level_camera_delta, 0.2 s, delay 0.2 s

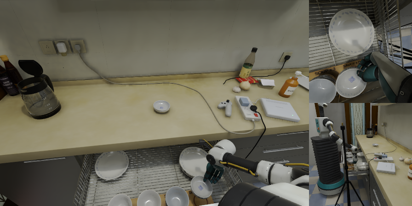R 269 785 370, -44 74 -50, 49 67 56, 4, tips 15 44 123, 21 63 125, 3 63 124, -12 57 120, -28 62 109. Base. Head -38 37. Camera 1487, 1 62 79, 100 -1 0

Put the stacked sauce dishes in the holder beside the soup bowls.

R524526498504497499496t502522489i499485494m501491496r500499500l500500500 B500500500
